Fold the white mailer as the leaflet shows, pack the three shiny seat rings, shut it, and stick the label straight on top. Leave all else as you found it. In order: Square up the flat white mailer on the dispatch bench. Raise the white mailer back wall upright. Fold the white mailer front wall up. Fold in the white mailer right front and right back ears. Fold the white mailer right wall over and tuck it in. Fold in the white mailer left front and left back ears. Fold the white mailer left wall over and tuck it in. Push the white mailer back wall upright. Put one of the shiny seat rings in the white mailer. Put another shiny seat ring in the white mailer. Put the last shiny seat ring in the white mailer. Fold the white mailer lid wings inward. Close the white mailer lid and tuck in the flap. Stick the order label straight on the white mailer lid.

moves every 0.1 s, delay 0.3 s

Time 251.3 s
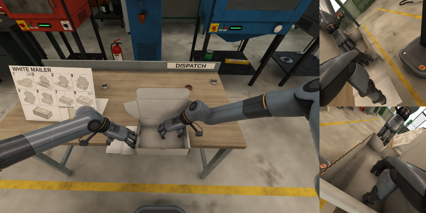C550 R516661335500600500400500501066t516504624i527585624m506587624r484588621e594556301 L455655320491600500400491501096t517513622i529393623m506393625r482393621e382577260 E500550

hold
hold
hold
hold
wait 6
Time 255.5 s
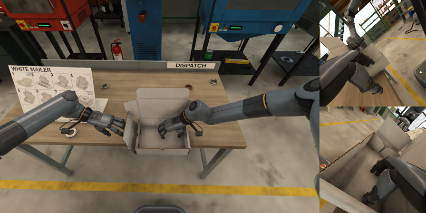C550 R516661334500600500400500501066t516504624i527585624m506587624r484588621e594555301 L452643329535594497407535509065t517486626i528408627m506401625r483399621e383579259 E500550

L533492502500500504500t500499499i500505499r500505500
L533503503500500504500t499515500i501487497m500500499r500503500
L532512502500500504500i501490497m500501500r500505500
L528515502500500504500i501494497m500505500r501509500
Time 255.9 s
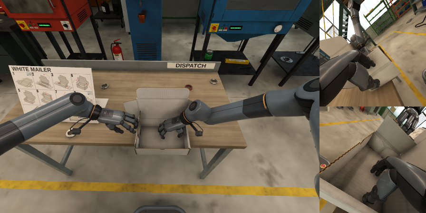C550 R516661335500600501400500501066t516504624i527585624m506587624r484588621e594556301 L464637328531595500405531500043t518472623i527415628m506411625r483404621e381575260 E500550

L517511502i500503498m500505500r501511500
L506505502500500501500i499508499m500505500r500505500
Lt500497500i500499500m500501500r500503500
L499503503t500491499i500501501m500501500r500502500
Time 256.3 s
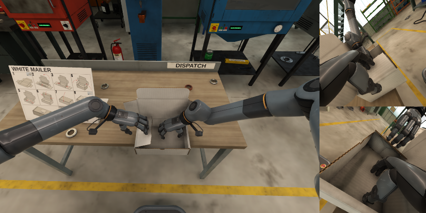C550 R516661335500600500400500501066t516504624i527585624m506587624r484588621e594556301 L476641328525597500403525500058t517488624i527411625m506415625r484412621e385579266 E500550

L500504503t501484498i500504501m500503500
L507509502t502477496i499511500m500507499r500502500
L514516502500500501500i499512499m500507499r500503500
L513518502499500504500t499512501i499506499m500501500
